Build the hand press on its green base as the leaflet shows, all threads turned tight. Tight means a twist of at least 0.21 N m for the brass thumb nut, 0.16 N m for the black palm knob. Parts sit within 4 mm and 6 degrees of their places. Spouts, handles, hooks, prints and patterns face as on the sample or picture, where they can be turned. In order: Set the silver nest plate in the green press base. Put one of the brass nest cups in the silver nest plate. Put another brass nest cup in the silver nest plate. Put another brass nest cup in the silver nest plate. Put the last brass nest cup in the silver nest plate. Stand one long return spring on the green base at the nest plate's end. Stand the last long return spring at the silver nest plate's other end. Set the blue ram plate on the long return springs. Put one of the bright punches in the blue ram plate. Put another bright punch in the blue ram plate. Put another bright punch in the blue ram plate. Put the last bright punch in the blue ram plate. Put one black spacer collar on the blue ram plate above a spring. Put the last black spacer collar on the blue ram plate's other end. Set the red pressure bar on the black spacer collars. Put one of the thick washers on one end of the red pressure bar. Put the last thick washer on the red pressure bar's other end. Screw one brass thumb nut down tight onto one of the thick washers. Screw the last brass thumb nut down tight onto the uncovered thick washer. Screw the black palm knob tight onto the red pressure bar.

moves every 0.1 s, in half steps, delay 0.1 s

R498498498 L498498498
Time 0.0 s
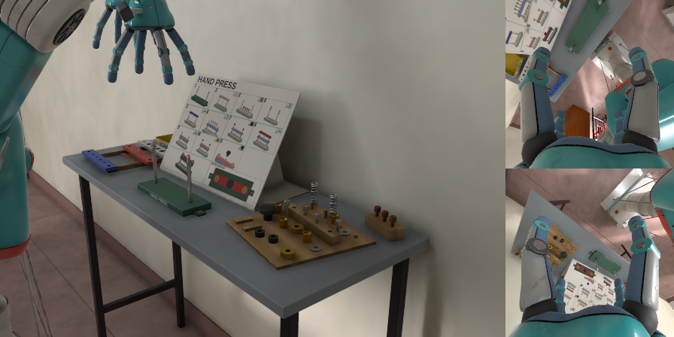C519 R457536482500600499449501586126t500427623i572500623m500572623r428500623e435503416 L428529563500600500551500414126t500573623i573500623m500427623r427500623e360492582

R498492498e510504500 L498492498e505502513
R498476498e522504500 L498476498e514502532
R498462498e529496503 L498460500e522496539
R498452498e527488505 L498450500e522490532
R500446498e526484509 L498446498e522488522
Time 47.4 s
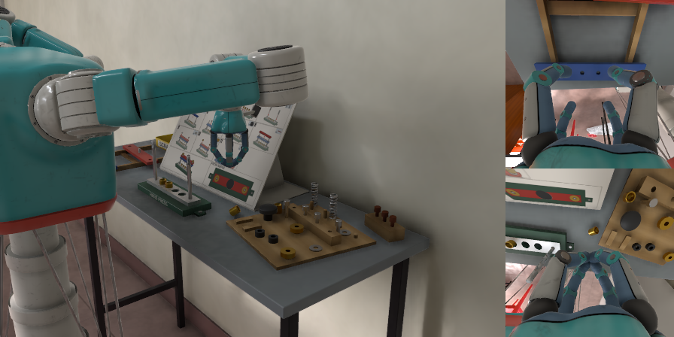C519 R480593539500600500499500400002t500493621i506500620m500508620r494500620e510533473 L382607632500600500598500482070t500542623i542500623m500458623r459500623e317522637

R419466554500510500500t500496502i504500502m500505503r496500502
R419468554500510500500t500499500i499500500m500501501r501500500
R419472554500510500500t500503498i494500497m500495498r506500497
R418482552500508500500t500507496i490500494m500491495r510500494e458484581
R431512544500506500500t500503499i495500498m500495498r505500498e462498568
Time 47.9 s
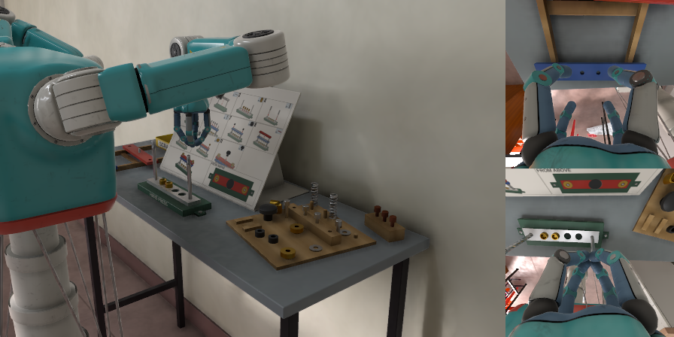C519 R460586553500600500490500400004t500492621i506500621m500509621r494500621e501528497 L382607632500600500598500482070t500542623i542500623m500458623r459500623e317522637

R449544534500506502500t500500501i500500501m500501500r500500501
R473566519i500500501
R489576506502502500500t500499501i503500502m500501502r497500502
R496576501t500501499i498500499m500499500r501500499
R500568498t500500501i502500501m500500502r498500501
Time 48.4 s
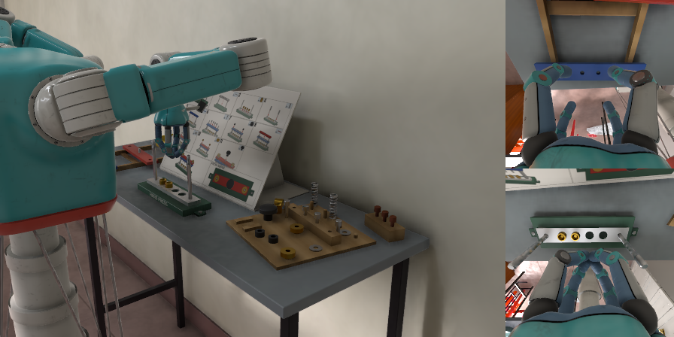C519 R451602560500600500487500401007t500490623i508500623m500510622r492500622e497538506 L382607632500600500598500482070t500542623i542500623m500458623r459500623e316522637

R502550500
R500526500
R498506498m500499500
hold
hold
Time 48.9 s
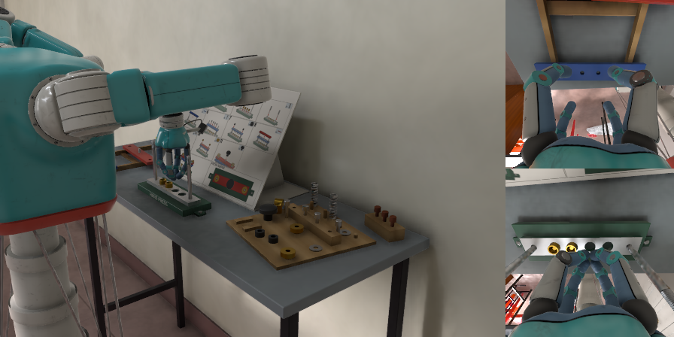C519 R451611560500600500487500401006t500490623i509500623m500510623r491500623e497542506 L382607632500600500598500482070t500542623i542500623m500458623r459500623e316522637

hold
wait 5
Rt500496501i506500502m500504501r494500503
Rt500480506i526500506m500520506r475500506
Rt500458505i559500502m500536506r445500503
Rt500450501i570500491m500546502r429500490
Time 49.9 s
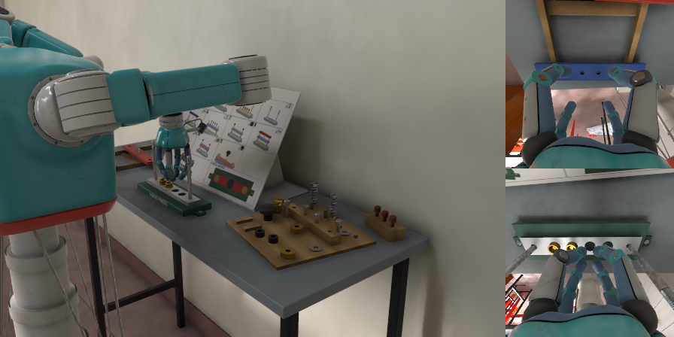C519 R451611560500600500487500401057t500462630i545500630m500533629r457500630e497542506 L382607632500600500598500482070t500542623i542500623m500458623r459500623e317522637

Rt500463497i557500485m500545496r442500485
Rt500477495m500531494r465500485
Rt500486495i516500490m500519494r484500491
Rr491500493
Rt500497498i508500493m500503498r493500494
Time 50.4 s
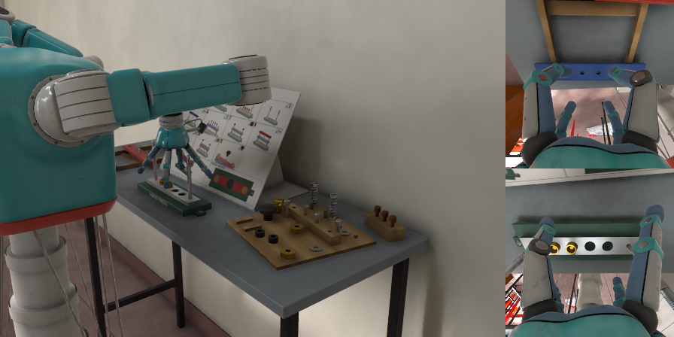C519 R451611560500600500487500401126t500428623i591500613m500572623r410500614e497542506 L382607632500600500598500482070t500542623i542500623m500458623r459500623e317522637

R498492498t500509499m500492499
R498482498t500513500m500488500r494500495
R500462498t500513500m500488500
R502442498t500509500m500488500
R509432496500498500500t500506500m500488500
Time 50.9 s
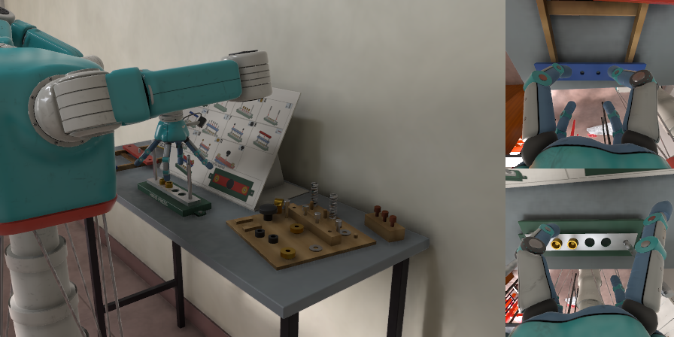C519 R451602560500600500487500401099t500443623i593500612m500556623r404500609e498538505 L382607632500600500598500482070t500542623i542500623m500458623r459500623e316522637

R522430490t500505500m500488500
R537440483500496500500t500505500m500488500
R551454478500494500500t500506500m500488500
R561470476500494500500t500507500m500488500
R564482474500494500500t500508500m500488500
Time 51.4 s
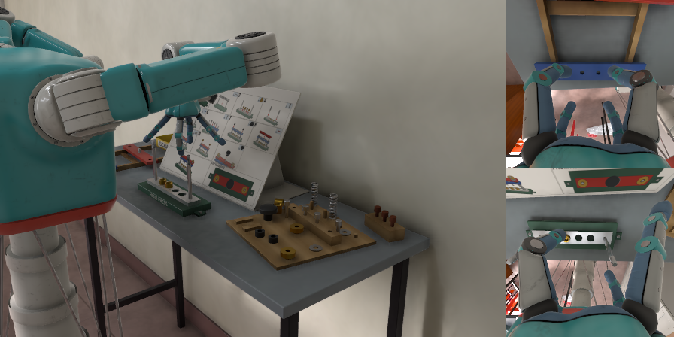C519 R465589555500600501491501400073t500452623i593500612m500539623r404500609e503531495 L382607632500600500598500482070t500542623i542500623m500458623r459500623e316522637

R566490473500494500500t500508500m500488500
R566492473500494500500t500508500m500488500
R566492473498494500500t500512500m500488500
R566490473500494500500t500512500m500494500
R566490473500494500500t500513500m500494500
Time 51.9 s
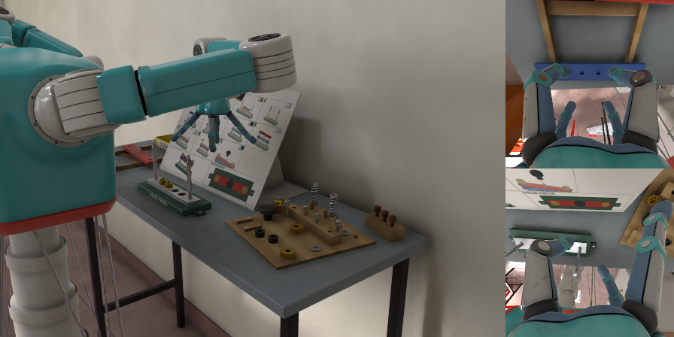C519 R482588548500600500497500400045t500466624i593500612m500524623r404500609e508531480 L382607632500600500598500482070t500542623i542500623m500458623r459500623e316522637

R566492473500494498500t500513500
R567492475500494498500t500504498i503500497m500492497
R568490473500494500500t500511495i501500499m500482492r503500502
R568492473500494500500t500504499i503500497m500496499r501500500
R566496473500492500500t500509498i502500498m500493497r501500501
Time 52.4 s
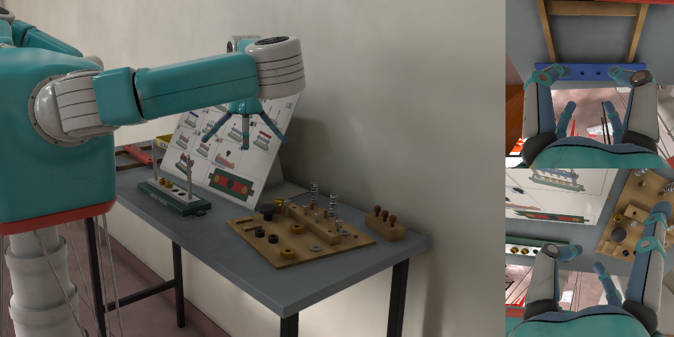C519 R500586540500600500503500400017t500481621i592500612m500511619r406500610e510531468 L382607632500600500598500482070t500542623i542500623m500458623r459500623e316522637

R561504476500494500500t500510497i499500501m500491495r505500504
R551514478500496500500t500497502i506500495m500508503r498500499
R538520485500496498500i506500495
R524524489i503500497e501504494
R517526493i502500498
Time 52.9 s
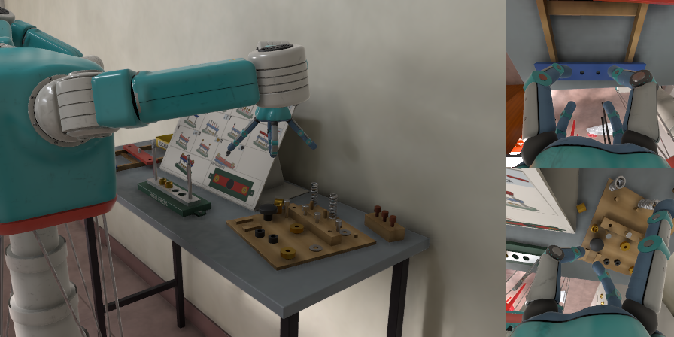C519 R513591535500600499507499400025t500480623i596500609m500518622r404500609e511534463 L382607632500600500598500482070t500542623i542500623m500458623r459500623e316522637

R511528496m500503501
R507530497500498500500
R502530498
R500532498
R500532498
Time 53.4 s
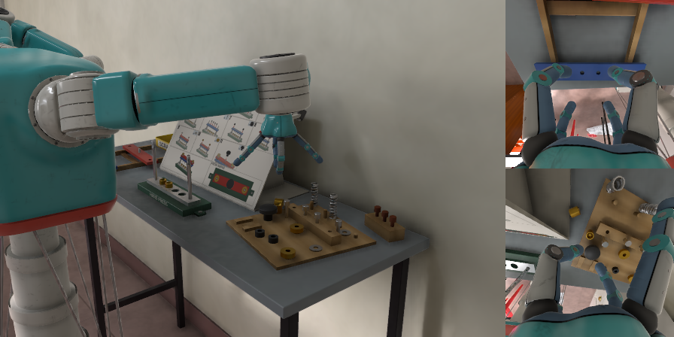C519 R515601534500600499508499400029t500479623i596500608m500521623r405500609e512538463 L382607632500600500598500482070t500542623i542500623m500458623r459500623e316522637

R500532500
R498532500
R498528500
R498522498
R500514498
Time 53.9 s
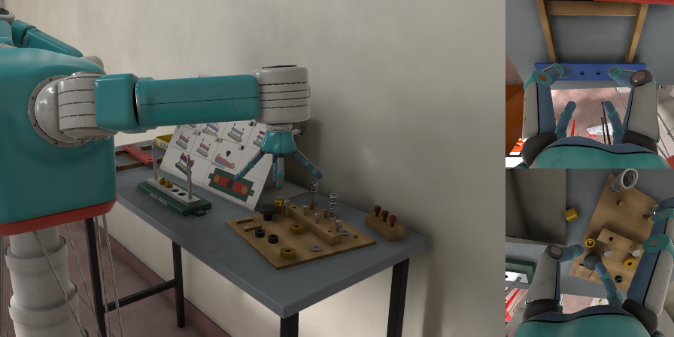C519 R515609534500600500508500400029t500479623i596500608m500521623r405500609e512542463 L382607632500600500598500482070t500542623i542500623m500458623r459500623e316522637

hold
hold
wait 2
R500506498
R500516500
R498528500
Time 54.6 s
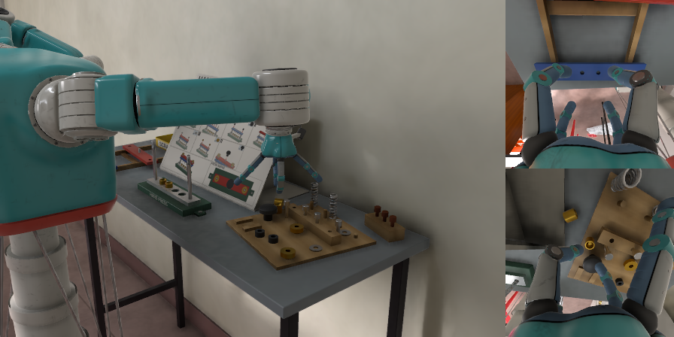C519 R515611534500600500508500400029t500479623i596500608m500521623r405500609e512544463 L382607632500600500598500482070t500542623i542500623m500458623r459500623e316522637

R498534500
R500528498502500500500
R500520498
R500514498
R498512500
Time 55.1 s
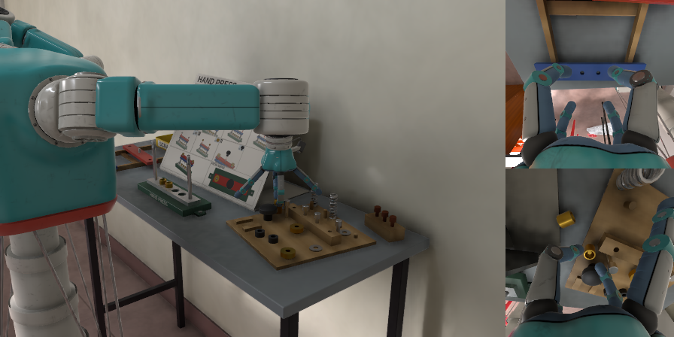C519 R515619534500600500508500400029t500479623i596500608m500521623r405500609e512548464 L382607632500600500598500482070t500542623i542500623m500458623r459500623e316522637

R498512500
R500510500
R500506498
hold
hold
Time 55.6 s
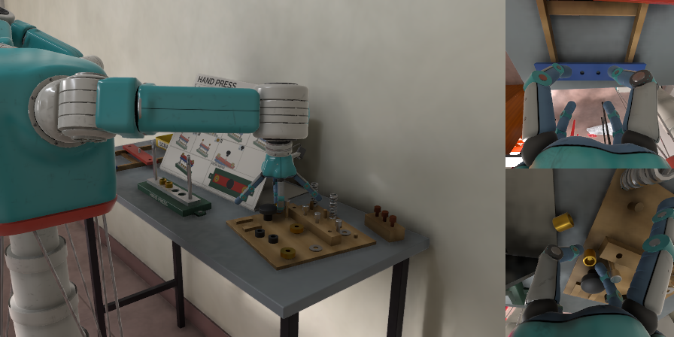C519 R515622534500600500508500400029t500479623i596500608m500521623r405500609e512549464 L382607632500600500598500482070t500542623i542500623m500458623r459500623e316522637

Rt500504500m500496500
Rt500511500m500489500
Rt500504499i499500501m500494498
Rt500502500i500500501m500497500
Rt500502499m500497499
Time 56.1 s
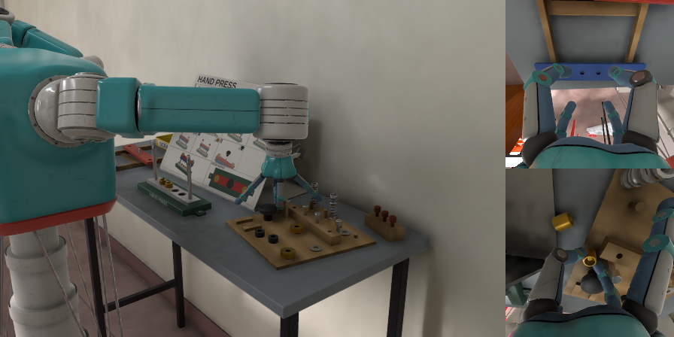C519 R515622534500600500508500400018t500484623i596500609m500515623r405500609e512549464 L382607632500600500598500482070t500542623i542500623m500458623r459500623e316522637

Rt500507498i498500502m500492497r501500500
Rt500510496i496500504m500487494r503500503
Rt500510495i494500505m500486492r506500505
Ri493500505m500486493r506500505
Ri494500504r506500504
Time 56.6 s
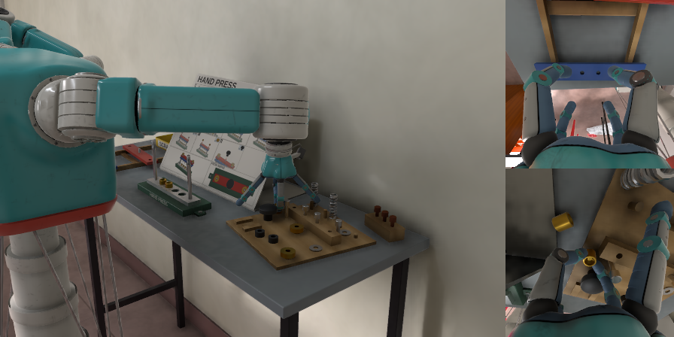C519 R515622534500600500508500400014t500487623i590500614m500514623r410500614e512549464 L382607632500600500598500482070t500542623i542500623m500458623r459500623e316522637

Ri495500504r505500503
Ri494500504r503500502
Rr505500503
R498494500r506500503
R498488500
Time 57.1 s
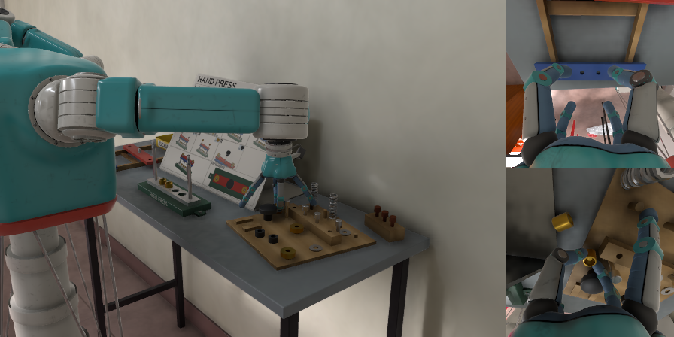C519 R515622534500600500508500400014t500487623i583500619m500514623r418500619e512549464 L382607632500600500598500482070t500542623i542500623m500458623r459500623e316522637

R498480500i497500501r504500502
R500474498r504500502
R500472498
R498470498i496500502r503500501
R498466498
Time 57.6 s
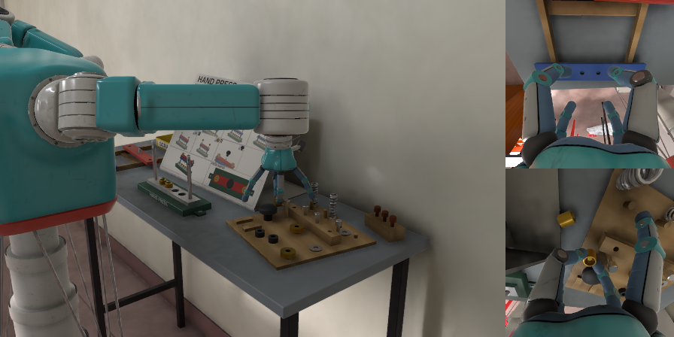C519 R515615534500600500508500400014t500487623i578500621m500514623r424500622e512546463 L382607632500600500598500482070t500542623i542500623m500458623r459500623e316522637

R500452500
R500438500
R498418498
R492404500
R467416510500504500500
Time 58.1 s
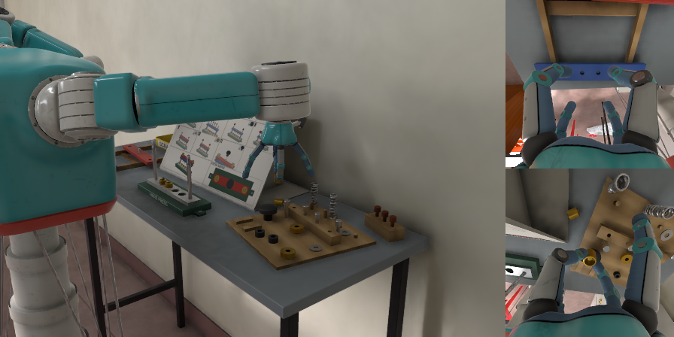C519 R514594535500600501508501400014t500487623i576500622m500514623r424500622e512537462 L382607632500600500598500482070t500542623i542500623m500458623r459500623e316522637

R439438522498506500500e494464523
R418466530498508500500
R405486536500508500500
R399494537500510500500
R399494537500510500500
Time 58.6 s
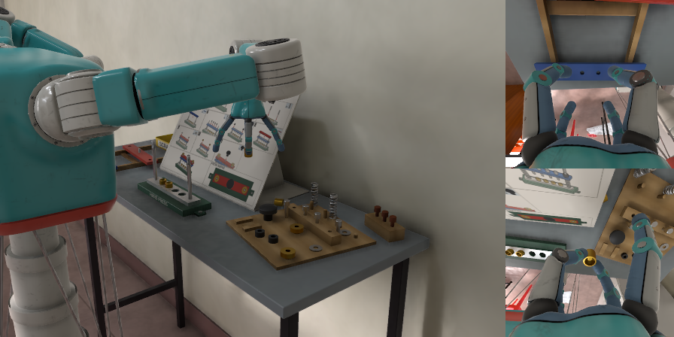C519 R493588543500600500500500400014t500487623i576500622m500514623r424500622e510532473 L382607632500600500598500482070t500542623i542500623m500458623r459500623e317522637

R399494537500508500500
R401496537500510502500
R401496537500510502500
R401498535500508500500
R405510534500508500500
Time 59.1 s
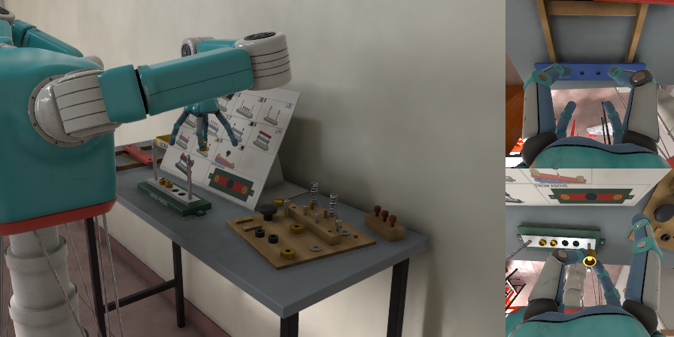C519 R463588555500600500491500400014t500487623i576500622m500514623r424500622e504530493 L382607632500600500598500482070t500542623i542500623m500458623r459500623e316522637

R416530532500508500500
R441554523500506502500
R466572513502504502500
R485576505
R494570501
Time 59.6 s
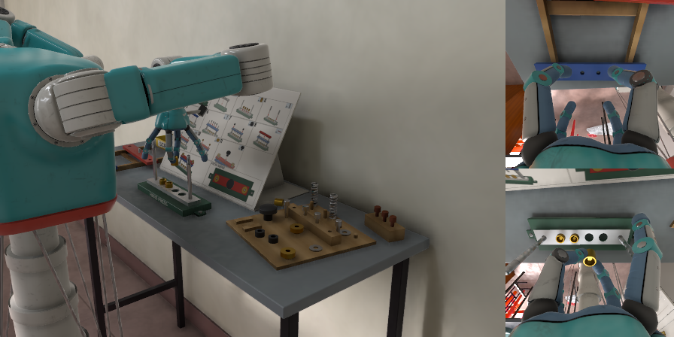C519 R451606560500600500487500401014t500487623i576500622m500514623r424500622e498539505 L382607632500600500598500482070t500542623i542500623m500458623r459500623e316522637

R500552500500500500500e499524504
R500530498
R500512498
hold
hold
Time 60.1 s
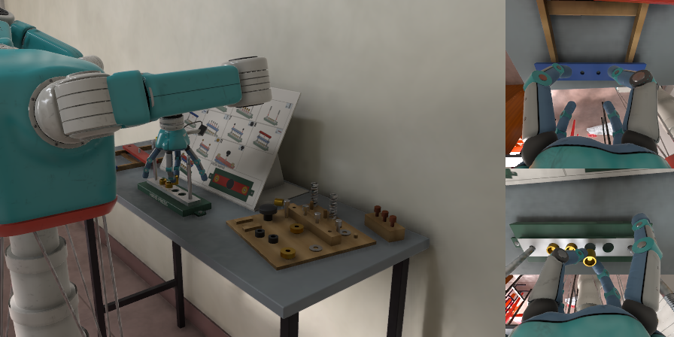C519 R451612560500600500487500401014t500487623i576500622m500514623r424500622e497543506 L382607632500600500598500482070t500542623i542500623m500458623r459500623e316523637

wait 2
R500506498
R500514498
R500516500
R500512500
R500510498
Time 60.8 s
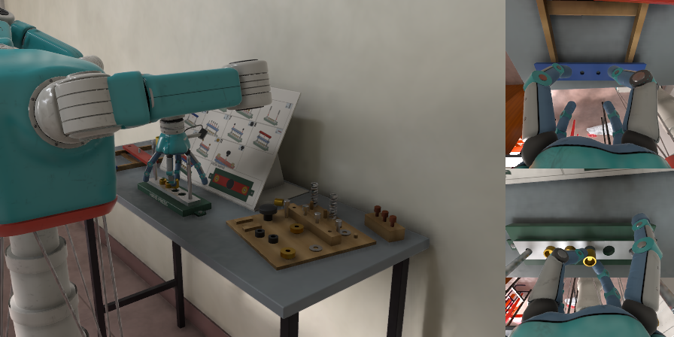C519 R451616560499600500487500401014t500487623i576500622m500514623r424500622e497545506 L382607632500600500598500482070t500542623i542500623m500458623r459500623e316523637

R498510498
R498510500
R500510500
hold
hold
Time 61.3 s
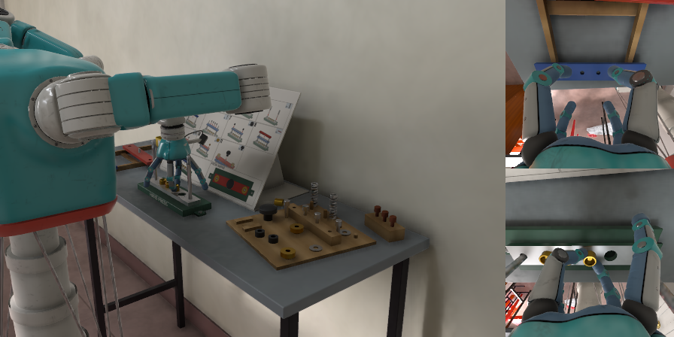C519 R451619560500600500487500401014t500487623i576500622m500514623r424500622e497547506 L382607632500600500598500482070t500542623i542500623m500458623r459500623e316523637

hold
Rt500504498m500493497
Rt500499500m500499500
Rt500499500m500502500
Rt500498500m500503500
Rt500497500m500504500
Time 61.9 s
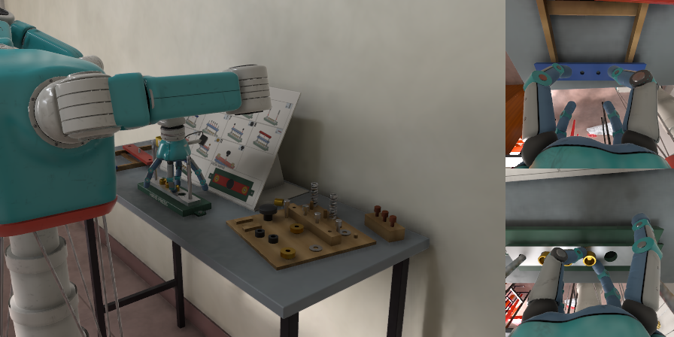C519 R451619560500600500487500401018t500484623i576500622m500516623r424500622e497547506 L382607632500600500598500482070t500542623i542500623m500458623r459500623e316523637

Rt500496500m500504500
hold
Rt500499500
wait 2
R498496500
R498492500
R498486498t500499500i507500497r493500497
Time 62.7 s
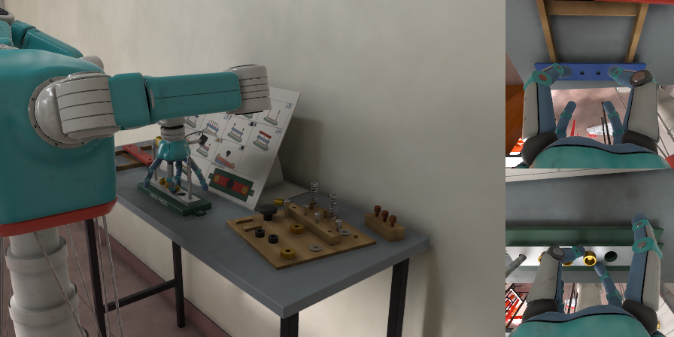C519 R451618560500600500487500401025t500481623i576500622m500519623r424500622e497547506 L382607632500600500598500482070t500542623i542500623m500458623r459500623e316523637

R500486498i512500493r486500493
R500488498i514500491r486500492
Ri511500492r490500493
Ri509500493r493500494
R500498500i506500495r492500494
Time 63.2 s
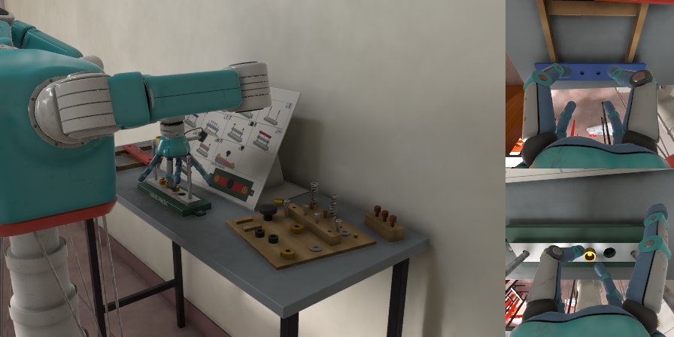C519 R451616560500600500487500401026t500480623i593500611m500519623r410500614e497546506 L382607632500600500598500482070t500542623i542500623m500458623r459500623e316523637

hold
Rt500497501i501500499m500503501r495500496
Rt500485504i495500504m500516504r503500503
Rt500466505i486500510m500534505r514500510
Rt500456500i481500512m500546500r520500513
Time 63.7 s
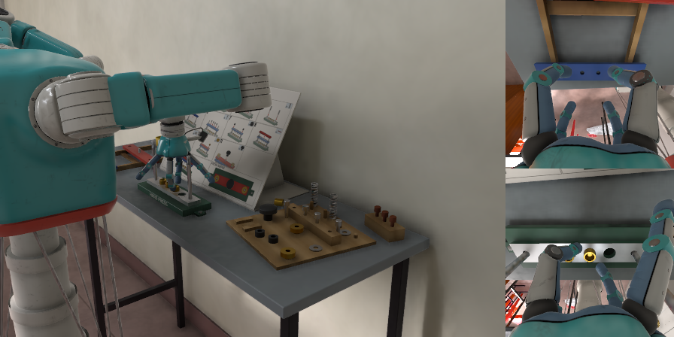C519 R451617560500600500487500401054t500465627i590500613m500533627r409500613e497546506 L382607632500600500598500482070t500542623i542500623m500458623r459500623e316523637

Rt500461496i482500510m500540496r518500510
Rt500478495
Rt500490496m500511496
Rt500497498i498500501
hold
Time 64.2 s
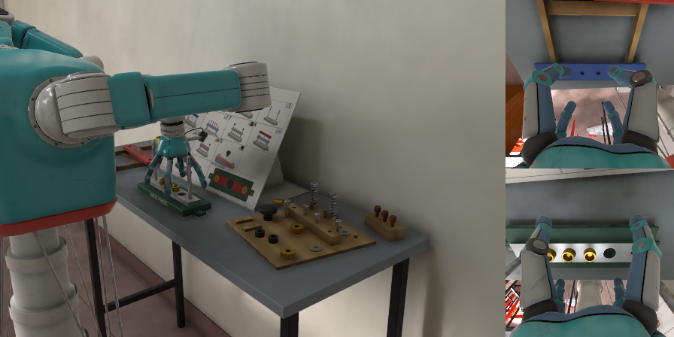C519 R451617560500600500487500401126t500427623i573500623m500572623r426500623e497546506 L382607632500600500598500482070t500542623i542500623m500458623r459500623e316523637

R498490498t500509500i491500500m500492499r509500500
R498480498t500514500i488500500m500488500r513500500
R500460500i489500500m500488500r512500500
R502436498t500508500i489500500m500489500r511500500
R511420492500496500500t500506500i489500500m500488500r512500500
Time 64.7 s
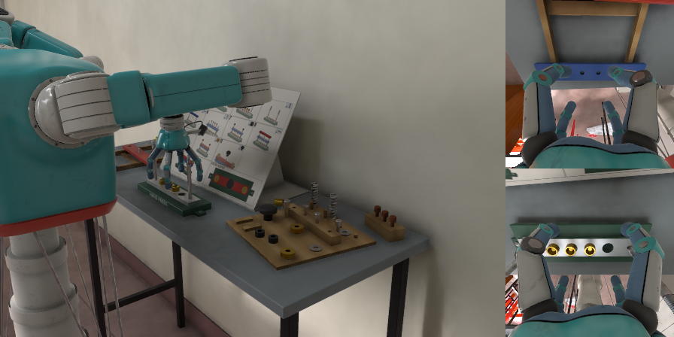C519 R452606560500600500488500401102t500442623i558500623m500557623r442500623e498541505 L382607632500600500598500482070t500542623i542500623m500458623r459500623e316523637

R527414483501492504500t500505500i489500500m500488500r512500500
R545426471501488508500t500505500i489500500m500488500r512500500
R562450462500482510500t500506500i489500500m500488500r512500500
R573472458500480510500t500507500i489500500m500488500r512500500
R577484455502480512500t500508500i488500500m500488500r512500500
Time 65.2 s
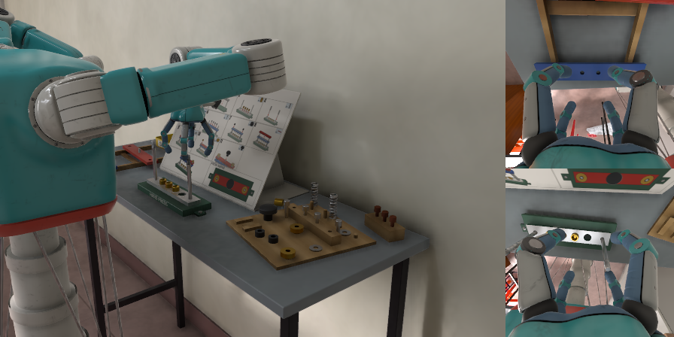C519 R465592552493600501500501400078t500450623i543500623m500541623r458500623e506534489 L382607632500600500598500482070t500542623i542500623m500458623r459500623e316523637

R577490453502478512500t500509500i488500500m500488500r512500500
R577492455504478511500t500509500i489500500m500495500r505500500
R577492455504478511500t500512500i494500500m500494500r505500500
R579490455504478511500t500512500i495500500r504500500
R579492455504478511500t500502500i495500499m500495499r505500499e506500436
